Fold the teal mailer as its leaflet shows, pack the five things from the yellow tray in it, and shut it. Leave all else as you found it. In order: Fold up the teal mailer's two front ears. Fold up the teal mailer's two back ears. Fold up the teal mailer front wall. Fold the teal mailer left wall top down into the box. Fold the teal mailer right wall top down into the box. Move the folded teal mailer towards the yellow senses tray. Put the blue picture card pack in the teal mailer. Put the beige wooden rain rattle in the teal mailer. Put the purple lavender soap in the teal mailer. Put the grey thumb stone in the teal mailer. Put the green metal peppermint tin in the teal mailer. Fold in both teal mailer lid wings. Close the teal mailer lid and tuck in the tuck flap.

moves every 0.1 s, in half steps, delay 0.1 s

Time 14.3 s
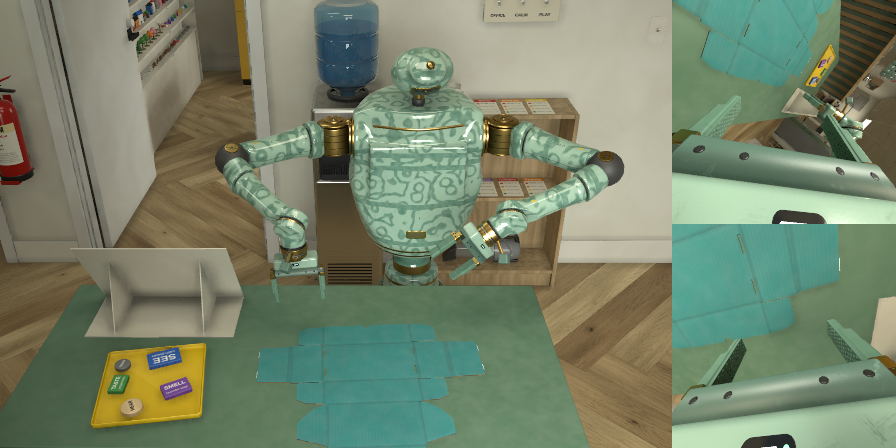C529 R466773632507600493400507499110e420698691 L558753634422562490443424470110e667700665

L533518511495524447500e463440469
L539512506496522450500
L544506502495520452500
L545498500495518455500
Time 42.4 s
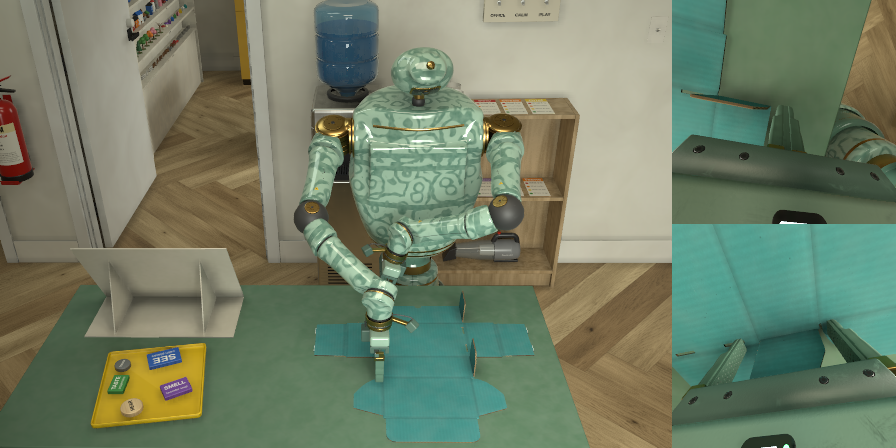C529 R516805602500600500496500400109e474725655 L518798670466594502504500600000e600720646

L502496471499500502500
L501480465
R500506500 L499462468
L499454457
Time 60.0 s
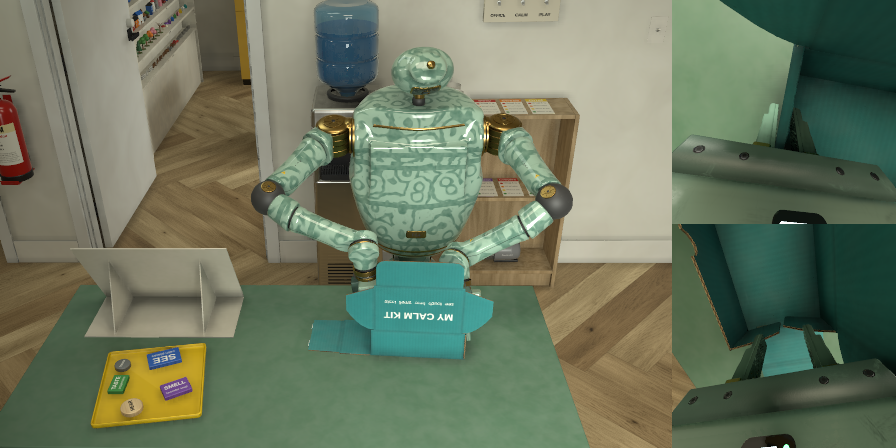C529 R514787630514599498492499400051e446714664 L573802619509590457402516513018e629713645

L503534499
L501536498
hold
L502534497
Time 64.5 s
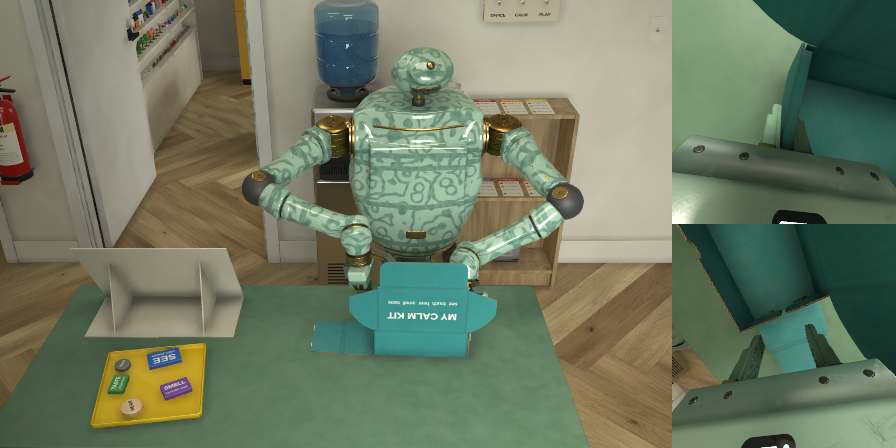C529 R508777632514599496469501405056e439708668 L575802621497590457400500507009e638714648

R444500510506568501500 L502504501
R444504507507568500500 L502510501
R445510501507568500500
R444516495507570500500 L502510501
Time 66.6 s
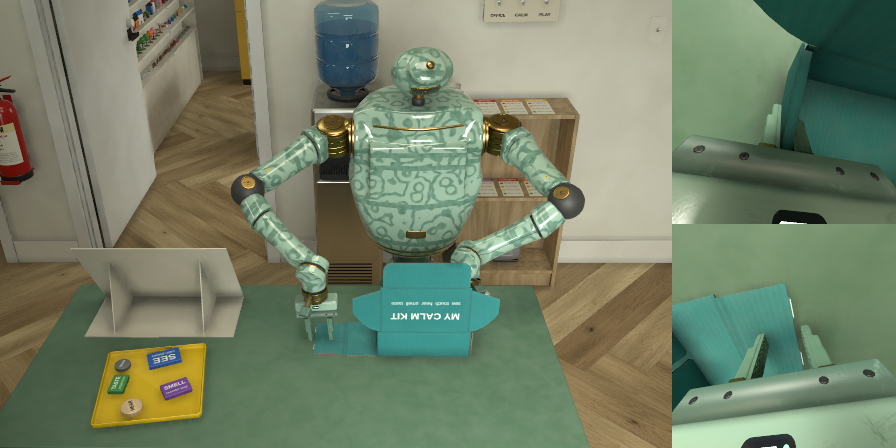C529 R478805630507600495400508506045e431716679 L576802621498590457400500505009e639715649

R518494502
R509496501
R503490499
R503482499
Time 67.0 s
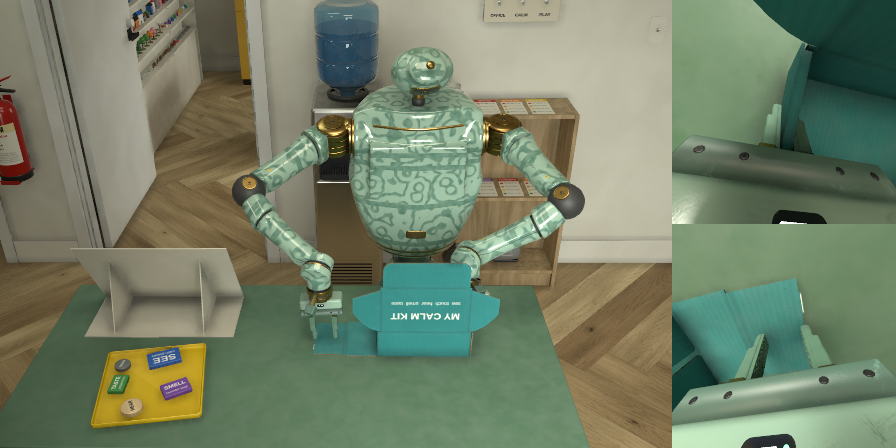C529 R481804631507600495400507506045e432716677 L576802621498590457400500505009e638715649

R504468500
R509458501
R515452498501500503500
R524452499500500504500
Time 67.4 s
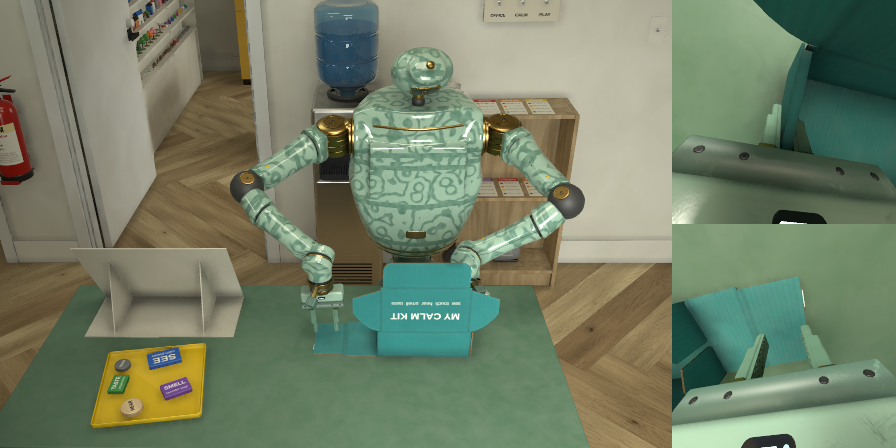C529 R482797631507600495400507505045e431713678 L576802621498590457400500505009e638715649

R533456497500500507500
R533464497500500507500
R518470497501500498500
R493476500501500487500
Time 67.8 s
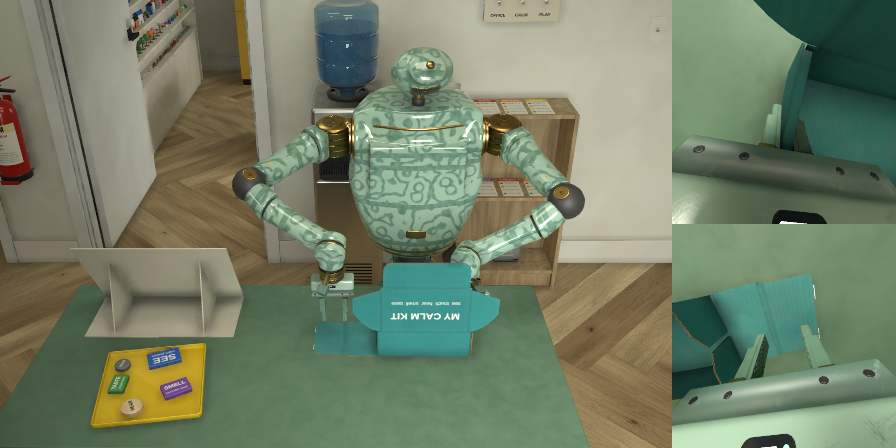C529 R489788630503600495400503505045e433709674 L576802621498590457400500505009e638715649

R456486503499500478500
R429500505498500477477
R427520506497500482500
R442536506495500485460
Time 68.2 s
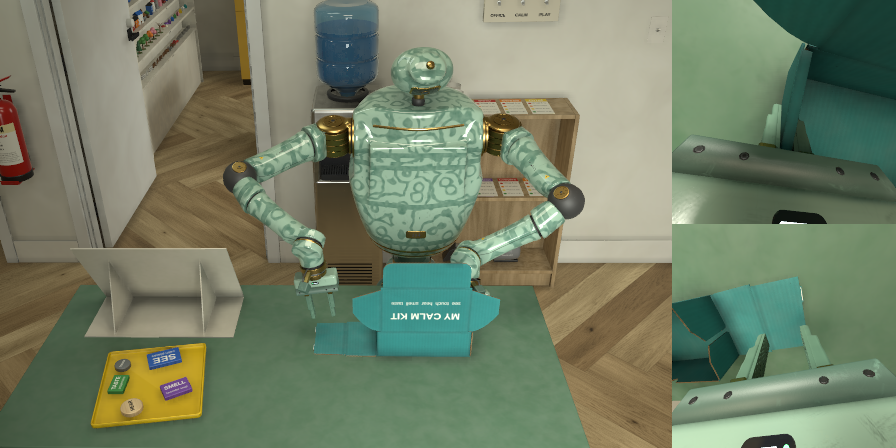C529 R478786631517598494402517505028e426708683 L576802621498590457400500505009e638715649

R455546505494502487478
R462550504496502488500
R487560501496500488500
R514564500499500487500
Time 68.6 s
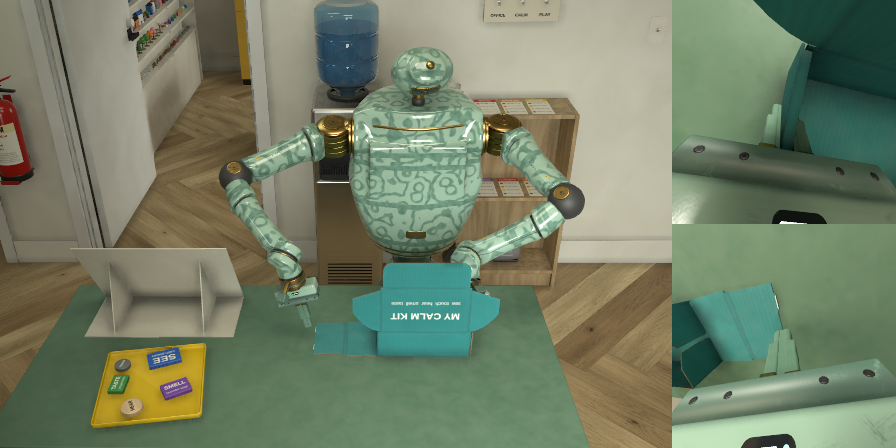C529 R469796632526596491404527505000e421711691 L576802621498590457400500505009e639715649

R521544501e512520489
R513514501499500494500e504502493
R517482499498500485500
R532464499499500471500
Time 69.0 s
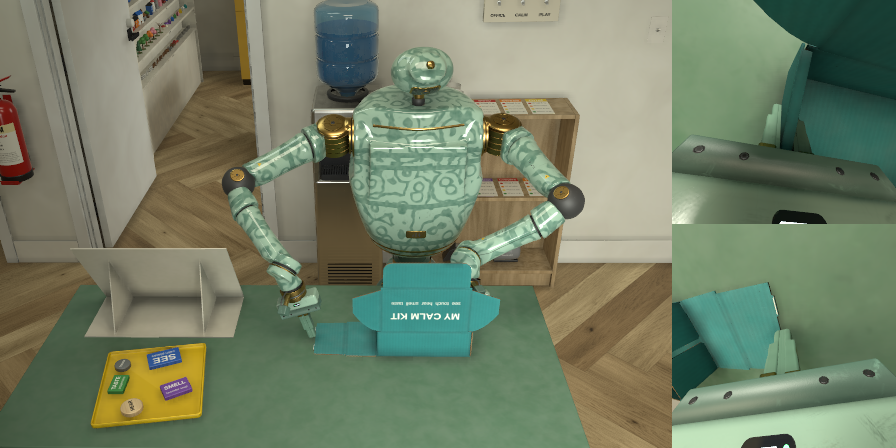C529 R473803632532594490406533505000e423715690 L576802621498590457400500505009e638715649

R547456496499500464500
R560456495496500465500
R571450495492504471500
R579442495488508478520
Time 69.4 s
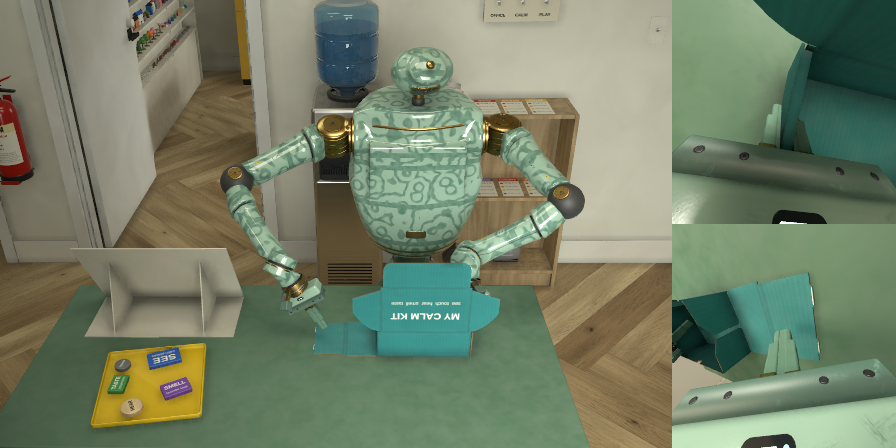C529 R483794631554584488416554504000e422715693 L576802621498590457400500505009e638715649

R569446496490506489500
R554456496496502495530
R547470496
R549482498500500500519
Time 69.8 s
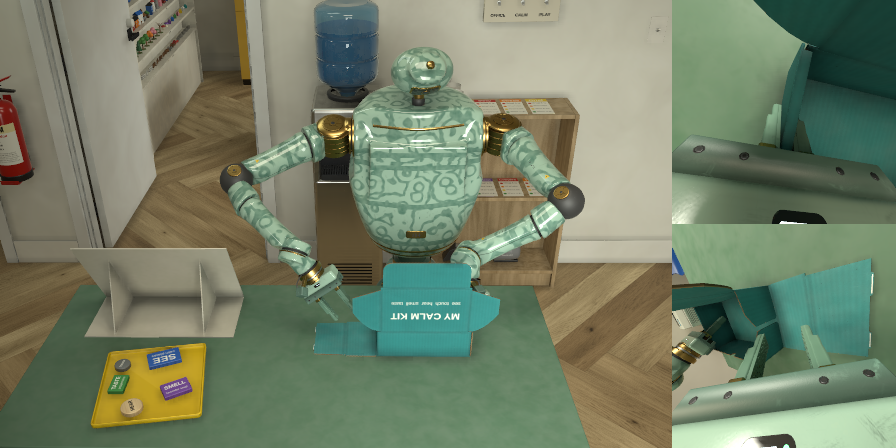C529 R497783630559579482420560504045e422714691 L576802621498590457400500505009e638715649

R556490497
R557496496
R539498498
hold
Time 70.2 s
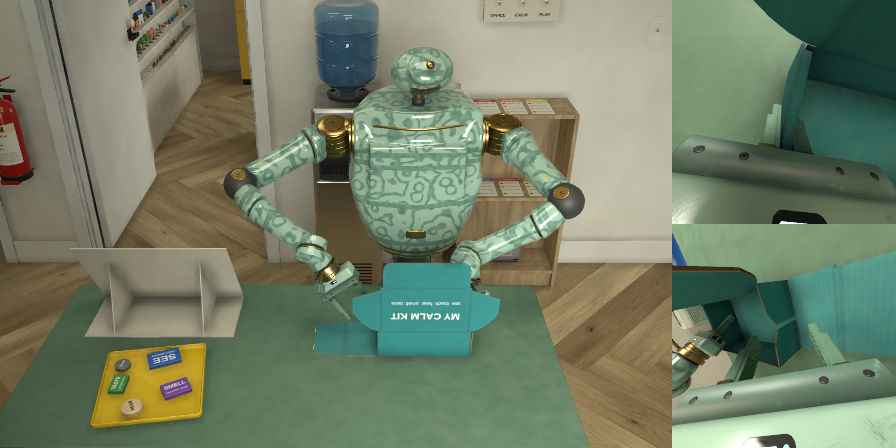C529 R507782630559579482420560504065e425714687 L576802621498590457400500505009e638715649

hold
hold
R472506499503500514496
R443510500507498530491e498472492
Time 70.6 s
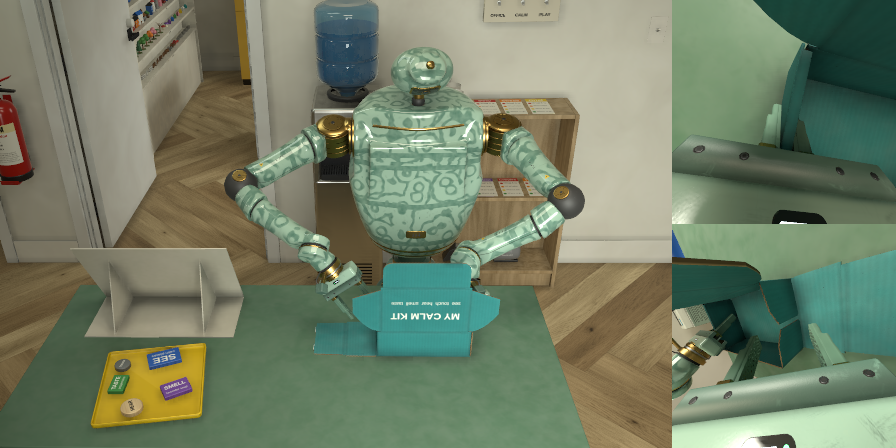C529 R507782630558579482420560504062e425715686 L576802621498590457400500505009e638715649

R429512500509498539500
R430512503511498540495
R430512503511498540500
R430514503511498540495
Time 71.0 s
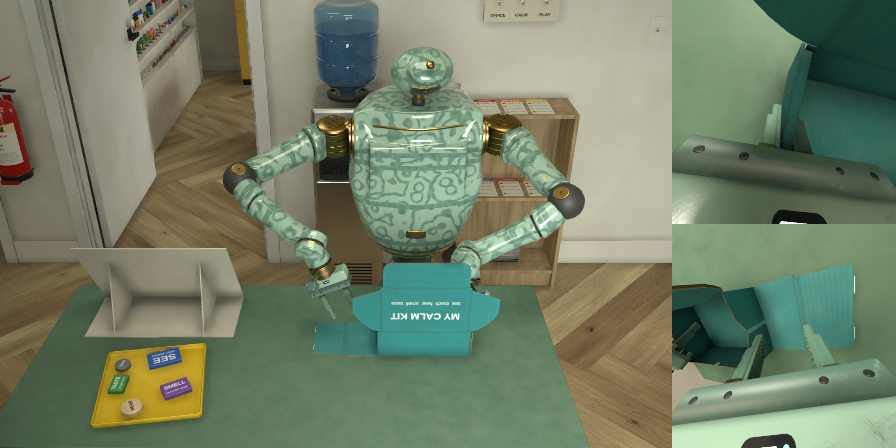C529 R491785631533594489406533506051e425709684 L576802621498590457400500505009e638715649

R428526502511496540500
R432542502510496537500
R456572503507498526500
R479592503503500514500
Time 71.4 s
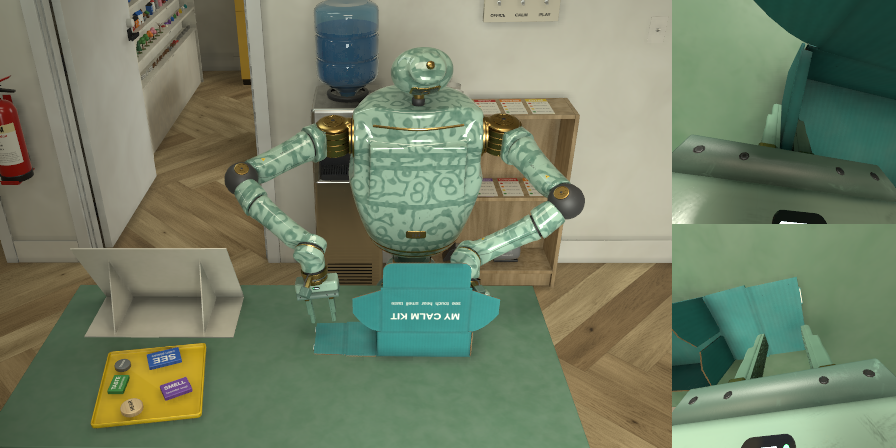C529 R479792631511599495401511505046e427708681 L576802621498590457400500505009e638715649

R493576503
R499542502
R502524501
R502520501
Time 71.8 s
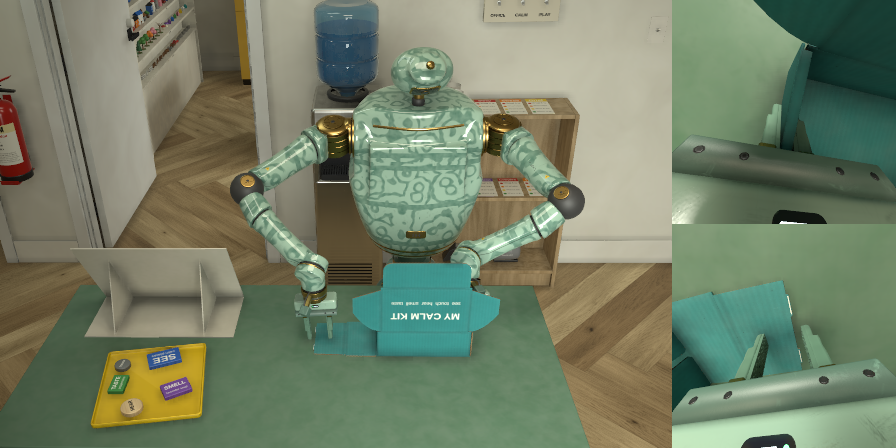C529 R478805631508600496400508506046e431715679 L576802621498590457400500505009e638715649

hold
R500512500
hold
hold
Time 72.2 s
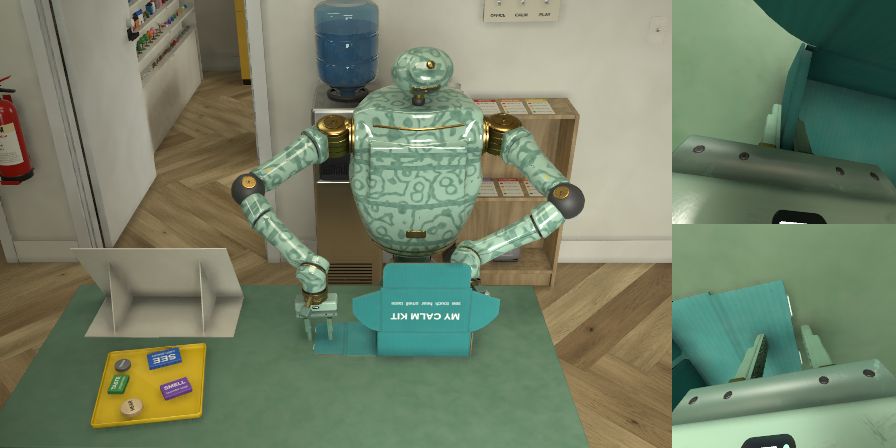C529 R478806631506600496400507506046e431715678 L576802621498590457400500505009e638715649

R514508500
R525504497
R527504498
R515502498
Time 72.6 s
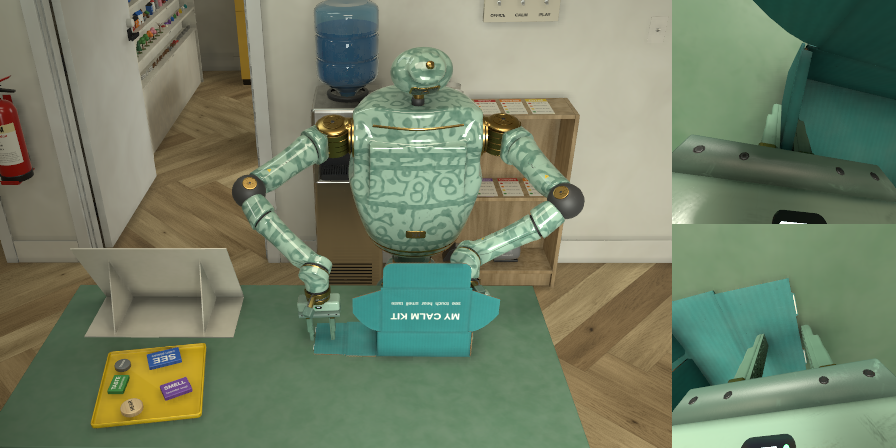C529 R480806631506600496400506506046e432716677 L576802621498590457400501505009e638715649

R510494499
R510484499
R513468499e497478498
R517454499e495470497
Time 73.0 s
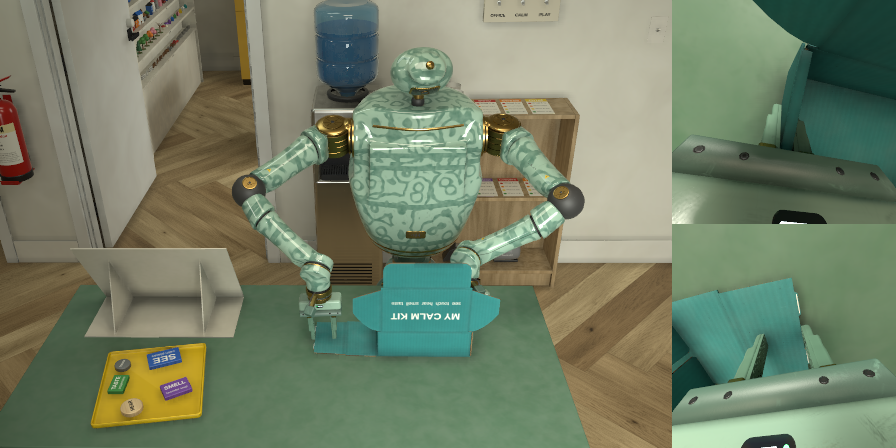C529 R480803631506600496400506506047e432714677 L576802621499590457400501505009e639715649

R525448497500500500500e501474491 L499510502499500502500
R533452497501500503500
R540456497500500504500
R542460498501500503500
